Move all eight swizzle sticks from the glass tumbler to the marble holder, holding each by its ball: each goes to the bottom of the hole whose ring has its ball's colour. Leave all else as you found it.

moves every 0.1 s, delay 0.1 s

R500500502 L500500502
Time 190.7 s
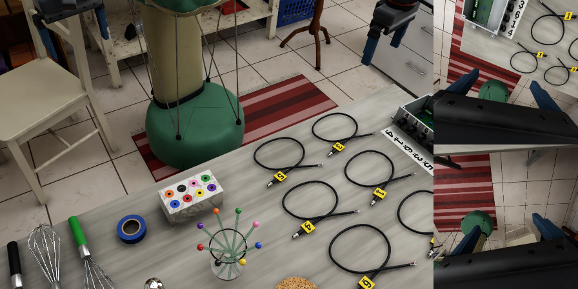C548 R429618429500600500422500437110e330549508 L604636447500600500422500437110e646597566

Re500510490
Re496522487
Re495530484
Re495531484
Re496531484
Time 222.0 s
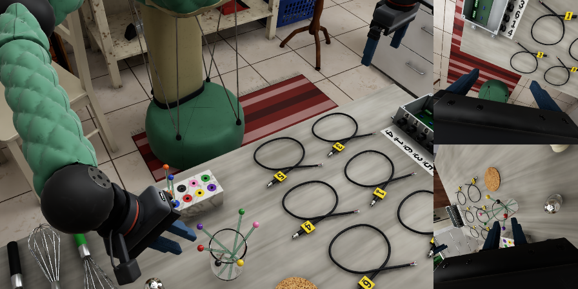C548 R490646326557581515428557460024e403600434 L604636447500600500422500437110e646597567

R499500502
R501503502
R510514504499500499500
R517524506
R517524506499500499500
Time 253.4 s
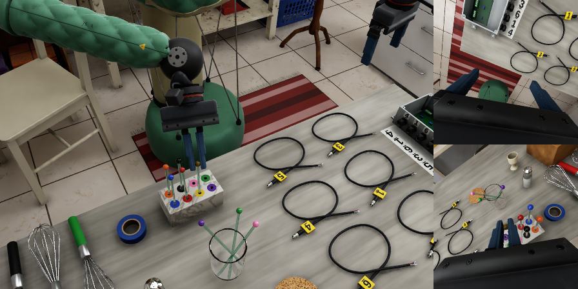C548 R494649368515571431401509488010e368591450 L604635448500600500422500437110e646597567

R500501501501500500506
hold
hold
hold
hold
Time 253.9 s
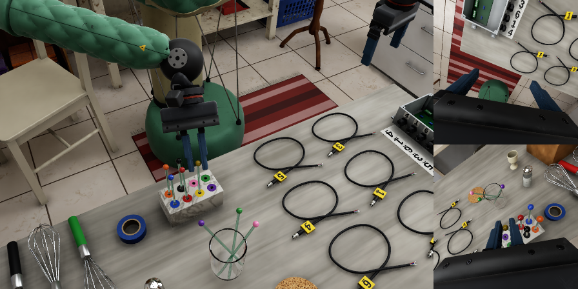C548 R494650368515572432401509488016e368591450 L604636447500600500422500437110e646597566

hold
hold
hold
R500488502500500499500
R500476501502500497500
R499472496506500493500
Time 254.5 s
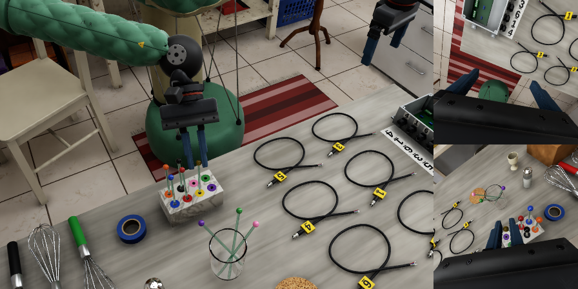C548 R494645368516572433401512489016e367590451 L604636447500600500422500437110e646597566

R498477489510500489508
R496488481512500487500
R495500474512500487500
R495507471512500487500e507499496
R496509472512500487500
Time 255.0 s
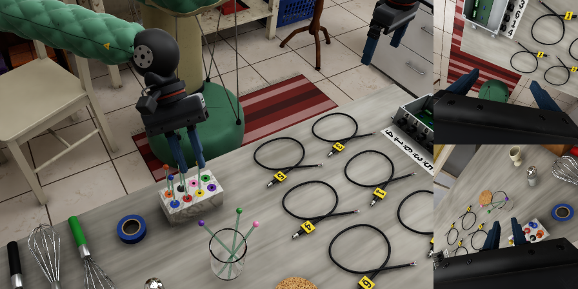C548 R492641357533579449407535494024e365591452 L604636447500600500422500437110e646597566

R496508473512500487500
R496510475511500487500
R499510480509500489500
R501510486507500492500
R502505494504500495500
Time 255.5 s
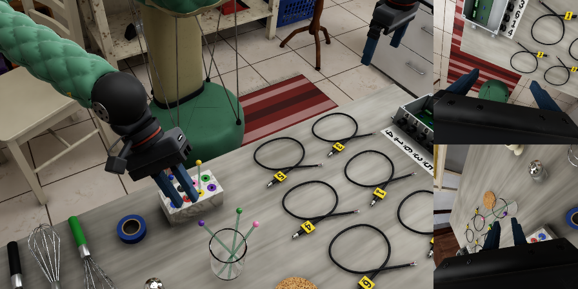C548 R490646344550578463416554502024e368594450 L604636447500600500422500437110e646597567

R501501499501500498500
hold
hold
hold
hold
R500501502
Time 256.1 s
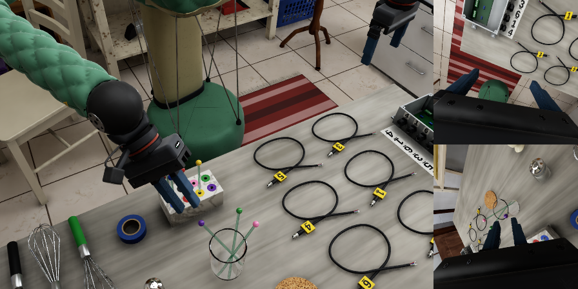C548 R491646344551578464417556503024e368594450 L604636448500600500422500437110e646597567

hold
hold
hold
R509512497
R517523492
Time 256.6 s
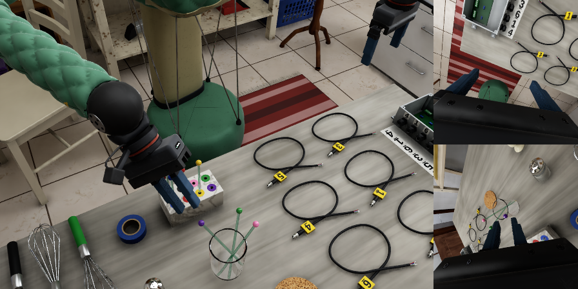C548 R492648343552578464417556503024e370594449 L604635448500600500422500437110e646597567

R517524491
R511516494499500501476e522499489
R505508497 L500499502
R502501501
R500500502
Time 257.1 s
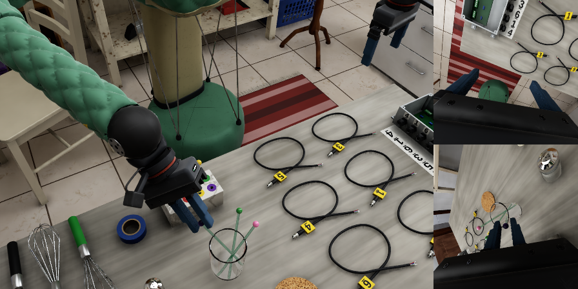C548 R497656339551578464417555502010e376595445 L604635447500600500422500437110e646597567

hold
L500501501
hold
hold
hold
R500488502502500506500
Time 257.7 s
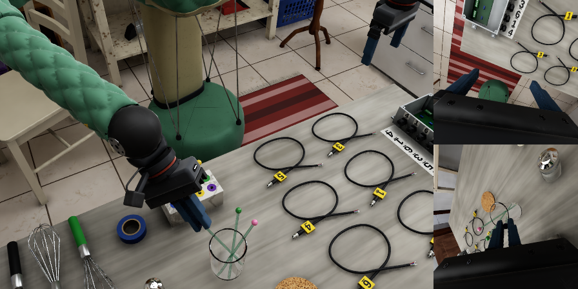C548 R497656339551578464417555502010e376595445 L604636448500600500422500437110e646597567

R500474502504500512500
R500459502505500516500e531474490
R499451502504500517500e534470490
R499444502504500515500e534468492 L500500502
R499444502503500513500
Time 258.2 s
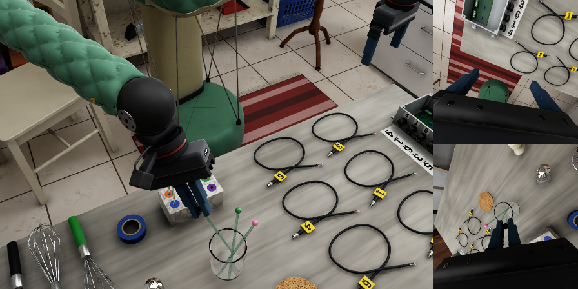C548 R497639340532590470406535505010e386582442 L604636447500600500422500437110e646597567

R499450502502500509500
R500459502502500506500
R499477501
R500491501500500502500 L500500501
hold
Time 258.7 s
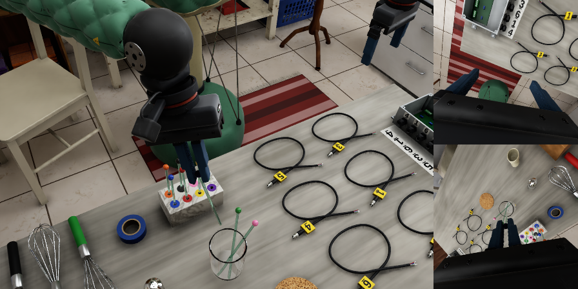C548 R496619340521594474403523506010e391575442 L604636448500600500422500437110e646597567

hold
hold
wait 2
R499498502
hold
hold
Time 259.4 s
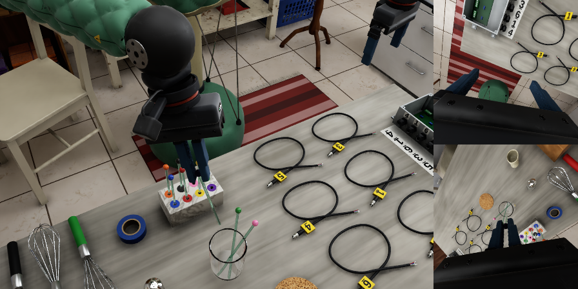C548 R496619340520594473403523506010e391575442 L604636447500600500422500437110e646597567

hold
R501495514501500503500
R502490527502500506500e510489499
R504489539502500509500e509485501
R504491547503500512500e510486501
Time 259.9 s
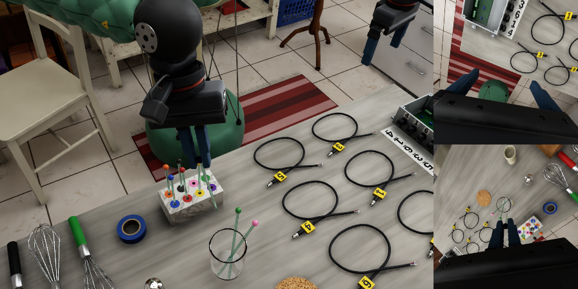C548 R497616349513596475401515507010e391571443 L604636447500600500422500437110e646597567

R504495551503501513500e511487500
R504501550503501512500e511489499
R504515543503500508500e508497498
R503528534e503506497
R501532519e503510496
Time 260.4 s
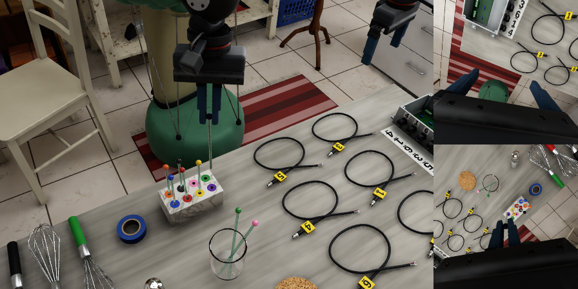C548 R500620372497598479400499508010e389569444 L604636447500600500422500437110e646597566

R500528508e504509496
R500516503
R501505502
hold
hold
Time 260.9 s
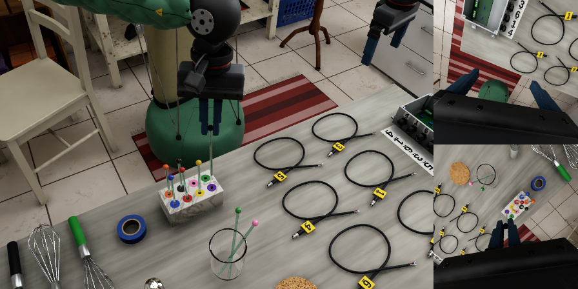C548 R500628373497598480400499508010e389571444 L604636447500600500422500437110e646597567

R500513502
R500526502
R499527501
R499519501
R500513502e510501496
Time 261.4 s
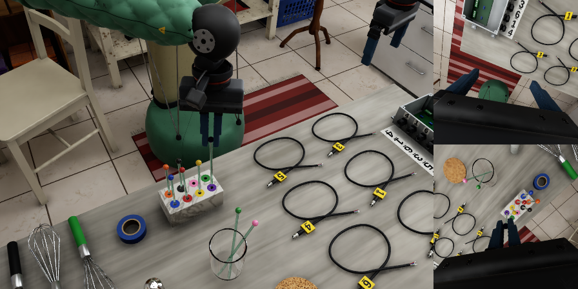C548 R500638373497598480400499507010e388575443 L604636447500600500422500437110e646597566

R500510502
R500505502
hold
hold
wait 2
R500511501
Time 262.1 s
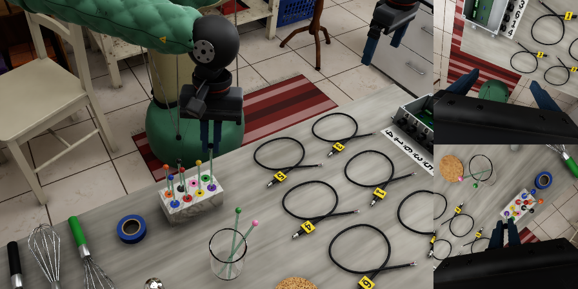C548 R500641373497598480400499507010e389575443 L604636447500600500422500437110e646597566

R500522502
R500524501
R500519501
R500510502
hold
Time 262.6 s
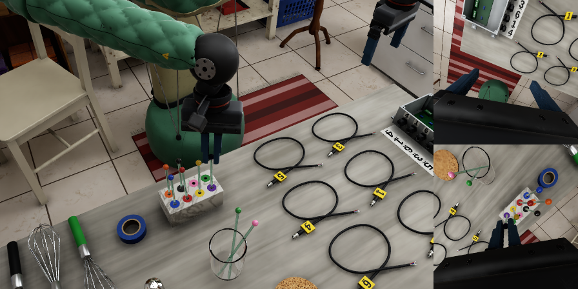C548 R500650373497598480400499508010e389579442 L604636447500600500422500437110e646597566

hold
hold
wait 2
R500501501
hold
hold
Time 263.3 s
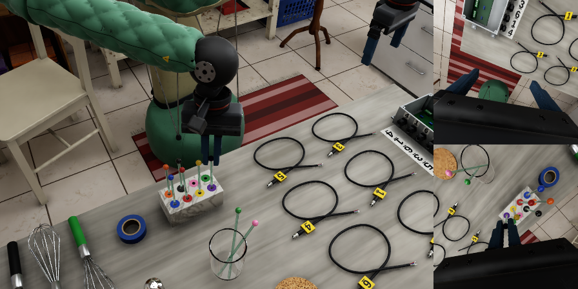C548 R500650373497598480400499508010e389579442 L604635447500600500422500437110e646597566

R500501501499500500510
R500501501499500500506e510496497
hold
R500501501500500500500
hold
hold
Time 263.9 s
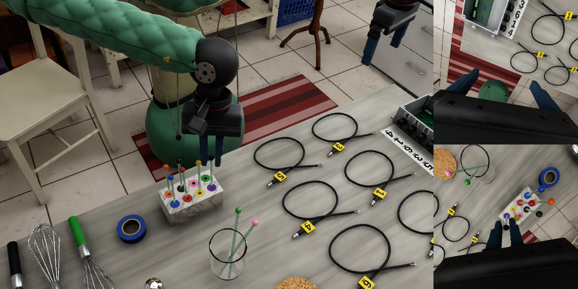C548 R500651373497598480400499507016e389578442 L604636447500600500422500437110e646597566

hold
hold
R500486502499499501500
R502474500498498503500
R509470493496496508500
R517476485493494513508e546479491
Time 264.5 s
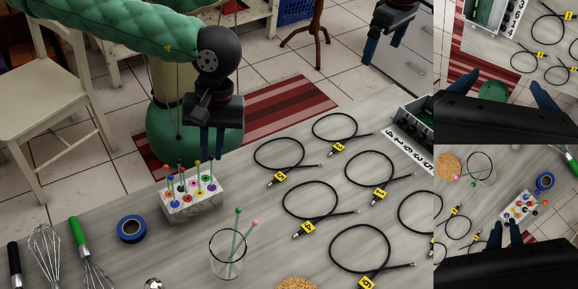C548 R501642372493597477400494504016e392575441 L604635448500600500422500437110e646597567

R525489478492492515500e558480489
R529501474492491516500e563493487
R529508472492492515500e562507486
R530510472491492515500
R530509472491492515500
